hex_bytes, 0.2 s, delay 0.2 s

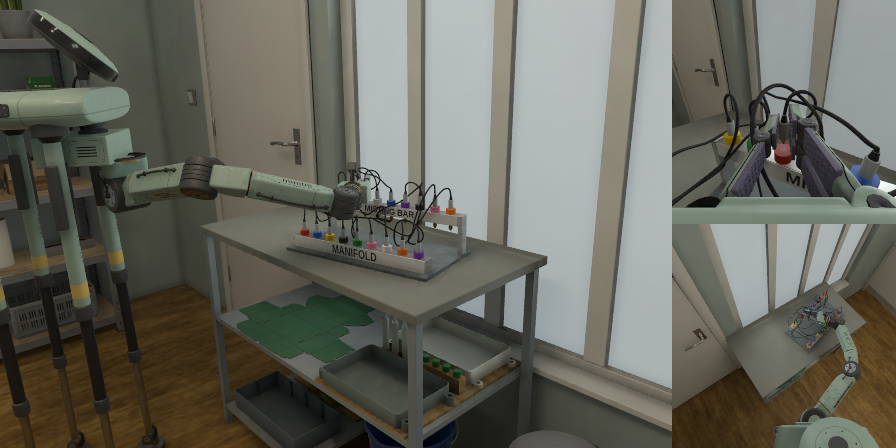R 68 335 1601, 26 0 97, 97 0 -26, 11. Base. Camera 1313, -1 27 96, 100 4 0

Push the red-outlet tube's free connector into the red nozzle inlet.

7B27EF80A8008027C0FF3800800800
